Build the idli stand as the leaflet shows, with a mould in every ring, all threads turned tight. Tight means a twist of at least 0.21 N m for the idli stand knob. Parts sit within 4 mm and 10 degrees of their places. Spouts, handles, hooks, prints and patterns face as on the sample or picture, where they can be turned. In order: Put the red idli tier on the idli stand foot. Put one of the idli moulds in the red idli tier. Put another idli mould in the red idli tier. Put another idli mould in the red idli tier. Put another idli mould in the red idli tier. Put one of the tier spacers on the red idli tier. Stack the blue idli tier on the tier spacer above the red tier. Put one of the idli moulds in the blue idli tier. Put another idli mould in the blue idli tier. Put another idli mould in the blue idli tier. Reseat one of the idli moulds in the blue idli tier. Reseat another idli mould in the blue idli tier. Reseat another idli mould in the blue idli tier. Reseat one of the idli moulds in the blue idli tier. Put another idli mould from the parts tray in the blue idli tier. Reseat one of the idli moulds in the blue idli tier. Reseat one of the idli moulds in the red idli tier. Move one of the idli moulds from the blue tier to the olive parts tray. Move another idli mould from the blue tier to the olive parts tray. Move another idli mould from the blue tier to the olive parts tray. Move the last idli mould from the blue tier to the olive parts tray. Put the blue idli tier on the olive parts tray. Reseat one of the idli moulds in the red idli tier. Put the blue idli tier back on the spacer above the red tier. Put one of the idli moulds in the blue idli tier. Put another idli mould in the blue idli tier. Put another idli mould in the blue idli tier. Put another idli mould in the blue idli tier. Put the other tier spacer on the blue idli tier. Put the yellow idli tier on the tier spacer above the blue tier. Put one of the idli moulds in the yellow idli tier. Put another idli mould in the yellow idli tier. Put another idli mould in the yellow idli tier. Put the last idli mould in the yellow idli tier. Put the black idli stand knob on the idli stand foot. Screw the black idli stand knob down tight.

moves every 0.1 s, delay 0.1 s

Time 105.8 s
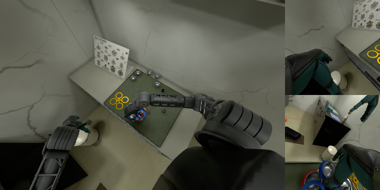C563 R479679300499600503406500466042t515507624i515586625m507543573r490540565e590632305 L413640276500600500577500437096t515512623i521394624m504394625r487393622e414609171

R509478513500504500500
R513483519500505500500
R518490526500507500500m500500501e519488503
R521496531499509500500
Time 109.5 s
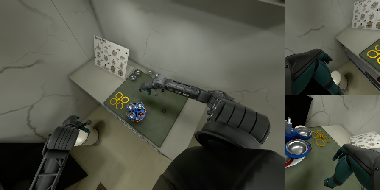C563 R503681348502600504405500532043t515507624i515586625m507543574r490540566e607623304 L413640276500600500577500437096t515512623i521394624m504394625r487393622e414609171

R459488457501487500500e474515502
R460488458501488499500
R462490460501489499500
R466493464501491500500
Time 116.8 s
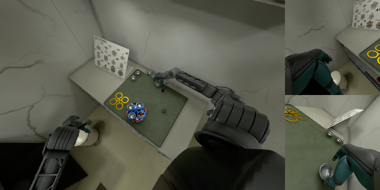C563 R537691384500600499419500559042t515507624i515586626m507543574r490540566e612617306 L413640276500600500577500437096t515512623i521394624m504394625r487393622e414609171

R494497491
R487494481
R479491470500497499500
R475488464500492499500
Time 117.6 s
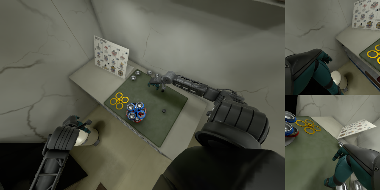C563 R522684363502600500411501545042t515507624i515586626m507543574r490540566e615617302 L413640276500600500577500437096t515512623i521394624m504394625r487393622e414609171

R468485456499483499500
R468485455499483500500
R469484456499483499500
R469485456500483499500
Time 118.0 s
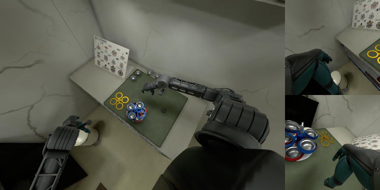C563 R510678345503600500403503523042t515507624i515586626m507543574r490540566e614617304 L413640276500600500577500437096t515512623i521394624m504394625r487393622e414609171

R468485456500482499500
R468485455499482499500
R469484455499483499500
R469485456499483499500
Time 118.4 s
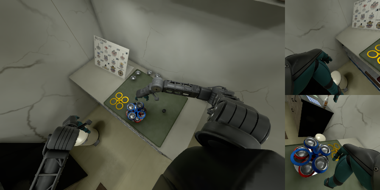C563 R498672327505600501400505499042t515507624i515586626m507543574r490540566e608618309 L413640276500600500577500437096t515512623i521394624m504394625r487393622e414609171

R470487457499484499500
R472490460499486499500e470519501
R475495465499489500500
R479500470499491500500
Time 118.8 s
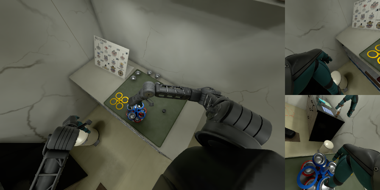C563 R486667310506600502403506478042t515507624i515586626m507543574r490540566e597624312 L413640276500600500577500437096t515512623i521394624m504394625r487393622e414609171

R483506476500493500500
R487512481500494499500
R491518486500495499500
R494521492500495500500
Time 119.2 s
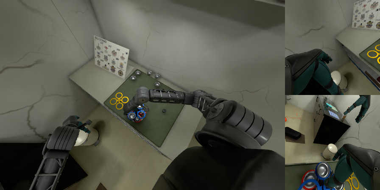C563 R480670301507600502405507468042t515507624i515586626m507543574r490540566e588630310 L413640276500600500577500437096t515512623i521394624m504394625r487393622e414609171

R498515497
R500506499
hold
R500500500
hold
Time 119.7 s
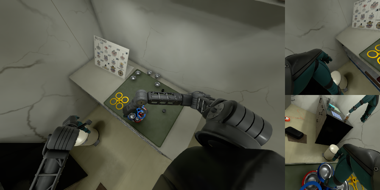C563 R479675299507600502406507465042t515507624i515586626m507543574r490540566e586631309 L413640276500600500577500437096t515512623i521394624m504394625r487393622e414609171

R500504500
R500510500
R500515500
R501515500
R500512500t500504500i500496500
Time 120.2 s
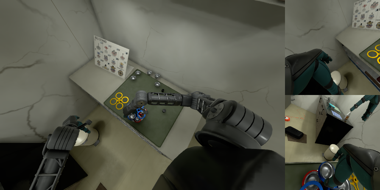C563 R479678299507600502406507465042t515507624i515586626m507543574r490540566e587632308 L413640276500600500577500437096t515512623i521394624m504394625r487393622e414609171

R500508500
Rt500504500i500496500
Rt500504500i500495500
R500500500t500499500
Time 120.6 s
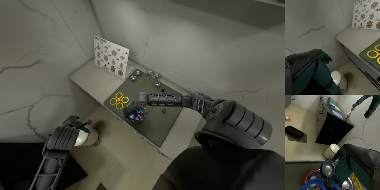C563 R479682299507600502406507465038t515510624i515582626m507543574r490540566e587632307 L413640276500600500577500437096t515512623i521394624m504394625r487393622e414609171

Ri500495500
R500498500t500502500i500498500
R500495500501500501500t501509499i501492499m500500499r500500498
R500491500503500503500t501515499i501487498m500500497r500500497
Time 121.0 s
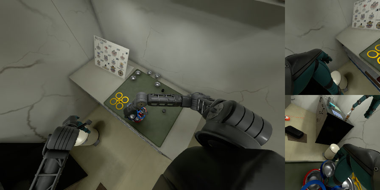C563 R479682299507600502406507465036t515510624i515578626m507543574r490540566e587632307 L413640276500600500577500437096t515512623i521394624m504394625r487393622e414609171

R500489499506500505500t501516498i501485497
R501487499509500507500t501517498i502483497m500500497r500500497
R501487499510500508500t501517498i502483497m500500497r500500497
R501490500508500507500m500500497
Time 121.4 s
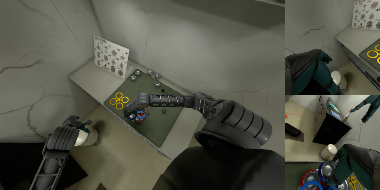C563 R479677299500600510406503466033t515512624i515577625m507543571r490540563e590631307 L413640276500600500577500437096t515512623i521394624m504394625r487393622e414609171

R500495500m500500497r500500497
hold
Rm500500497r500501497
hold
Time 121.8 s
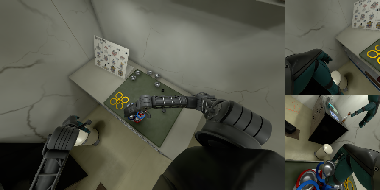C563 R478675300494598517406500466033t515512624i516577625m507543567r490540559e593630306 L413640276500600500577500437096t515512623i521394624m504394625r487393622e414609171

hold
Rm500501498r500501499
R500505500
R500513499
R500518499m500501499r500501499
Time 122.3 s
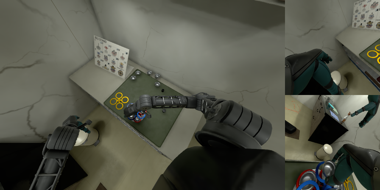C563 R478675300494598516406500466033t515512624i516577625m507544564r490542557e593630306 L413640276500600500577500437096t515512623i521394624m504394625r487393622e414609171

R500517499
R500512500
R502507499
Rt500509499i500492499
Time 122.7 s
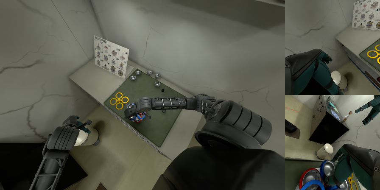C563 R478682299494598516406500466034t515512624i516577625m507545563r490543556e593631305 L413640276500600500577500437096t515512623i521394624m504394625r487393622e414609171

Rt501500500i500499500
Rt500498500i500502500
R500500500t501496500i501504500
Rt500496500i500504500
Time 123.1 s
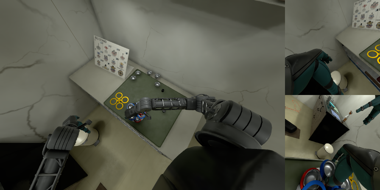C563 R479682299494598516406500466036t515511624i515578625m507545563r490543556e593631304 L413640276500600500577500437096t515512623i521394624m504394625r487393622e414609171

Ri500503500
Rt500497500
R500498500t500497500i500504500m500499502r500499502
R500492501m500499506r500499505
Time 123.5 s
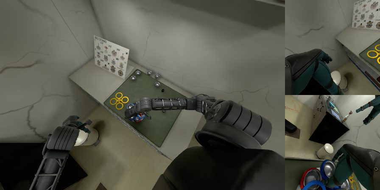C563 R479682299494598516406500466042t515507624i515582625m507545563r490543556e593631304 L413640276500600500577500437096t515512623i521394624m504394625r487393622e414609171

R500484502t501500500m500498507r500497506e500499502
R503478505500501500500t500502500m500499507r500498506
R506476509499503500500m500500505r500499505
R511480516499505500500m499500504
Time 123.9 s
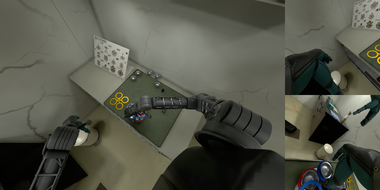C563 R479677300494598516406500466044t515506624i515586625m507543570r490540562e593631305 L413640276500600500577500437096t515512623i521394624m504394625r487393622e414609171

R515486522499506500500
R520494529499508500500m500500501r500500501
R523499535498510500500
R528505541497513500500
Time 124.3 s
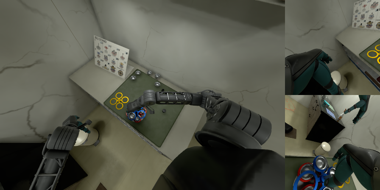C563 R485671308495599515403499474043t515507624i515586625m506543574r490540565e599625308 L413640276500600501577500437096t515512623i521394624m504394625r487393622e414609171

R531509545497514500500e527480499
R533511548497516501500
R533512549497517501500
R533512549498518500500
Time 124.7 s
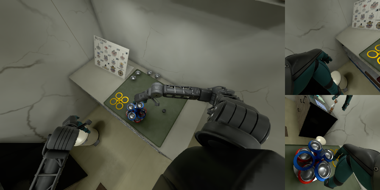C563 R497674325497599512400498493043t515507624i515586625m506543574r490540566e610617309 L413640276500600501577500437096t515512623i521394624m504394625r487393622e414609171

R533513549497518500500
R533513548497519500500
R533512549497519500500
R533512549497518500500
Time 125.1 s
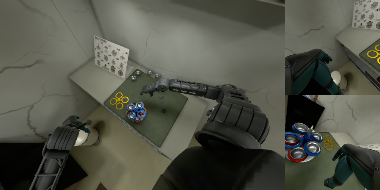C563 R510679345499600507402498518043t515507624i515586625m506543574r490540566e616611307 L413640276500600501577500437096t515512623i521394624m504394625r487393622e414609171

R533512549497517501500
R534513549498516500500
R533513548498516500500e497504499
R531513546498514500500
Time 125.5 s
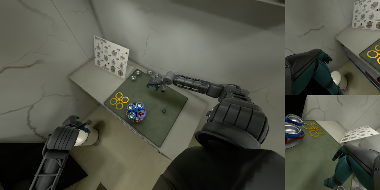C563 R523684365500600503409499541043t515507624i515586625m506543574r490540566e618610307 L413640276500600501577500437096t515512623i521394624m504394625r487393622e414609171

R528513541498512500500
R523513533499509500500
R516513523499507500500
R508509511
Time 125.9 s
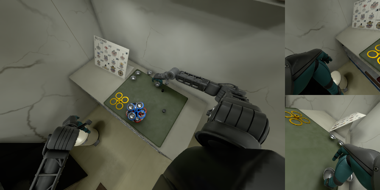C563 R535689381500600500417500556043t515507624i515586625m506543574r490540566e615612308 L413640276500600501577500437096t515512623i521394624m504394625r487393622e414609171

hold
R500500500
hold
hold
R501507500501500501500
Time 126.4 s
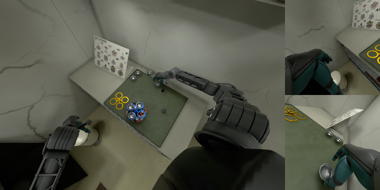C563 R537691384500600500419500559043t515507624i515586625m506543574r490540566e614613309 L413640276500600500577500437096t515512623i521394624m504394625r487393622e414609171

R501514499
R501518498501500501500
R500515500t500505500i499495500
R500510501
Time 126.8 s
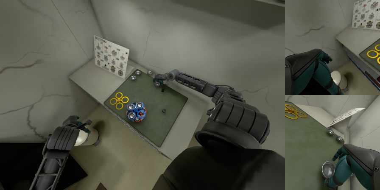C563 R537696384499600501419499559042t515507624i515586625m506543574r490540566e613615308 L413640276500600500577500437096t515512623i521394624m504394625r487393622e414609171

R500506500i500495500
Rt500504500i500495500
Ri500495500
Rt500499500i500499500
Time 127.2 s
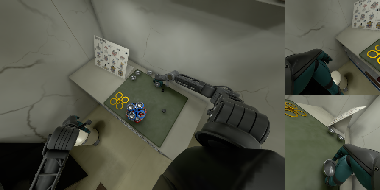C563 R537698384499600501419498559034t515512624i515579625m506543574r490540566e611617307 L413640276500600500577500437096t515512623i521394624m504394625r487393622e414609171

Rt501505500i501495500
R500494500t501512499i502489499m500500497r500500497
R499488498t501517498i502484498
R496483492500498500500m500500497r500500497
R492483483500494500500t501517498i501483497m500500497r500500497
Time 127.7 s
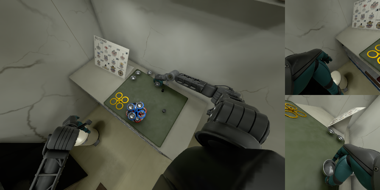C563 R537696384499600501419498559032t515513624i516578626m506543572r490540563e612616307 L413640276500600500577500437096t515512623i521394624m504394625r487393622e414609171

R486483471500489500500m500500497
R482483463500485500500m500500497r500500497
R479485459500482500500m500500497r500501497
R480487460500481500500
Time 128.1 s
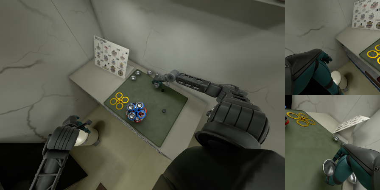C563 R532689373499600501412499548032t515513624i515578625m506543568r490540560e617611306 L413640276500600500577500437096t515512623i521394624m504394625r487393622e414609171

R480488462499481501500m500500497r500501498
R482489463499481501500
R482489464499481500500m500501498r500501498
R483490465500480500500
